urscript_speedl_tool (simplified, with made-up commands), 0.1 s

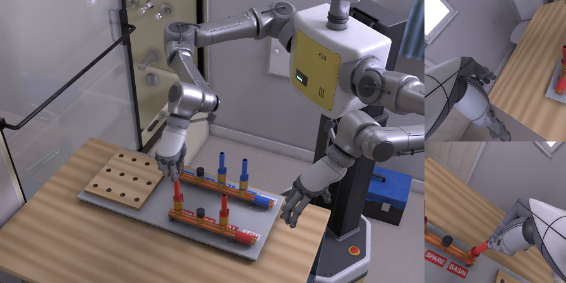R -108 1022 1058, 0 100 0, -41 0 -91, 0, tips 18 45 135, 18 55 136, 7 48 68, -11 46 60. L 227 927 854, 0 100 0, 86 0 52, 104, tips 9 10 133, 25 -112 135, 6 -113 135, -11 -113 131. Base. Camera 1230, 0 64 76, 100 0 0

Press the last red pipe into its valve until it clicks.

right: speedl(in_tool([0.001, -0.003, -0.002, 0.00, 0.00, 0.00]), a=5)
right: rq_move(254)
right: set_thumb([-0.020, -0.078, 0.049])
right: set_index([-0.027, 0.103, 0.061])
right: set_middle([0.000, 0.000, 0.011])
right: set_ring([0.000, 0.002, 0.010])
left: speedl(in_tool([0.003, 0.006, -0.005, 0.00, 0.00, 0.00]), a=5)
left: rq_move(0)
left: set_thumb([0.000, 0.000, 0.000])
left: set_index([0.000, 0.000, 0.000])
left: set_middle([0.000, 0.000, 0.000])
left: set_ring([0.000, 0.000, 0.000])
set_base([0.000, 0.000, 0.00])
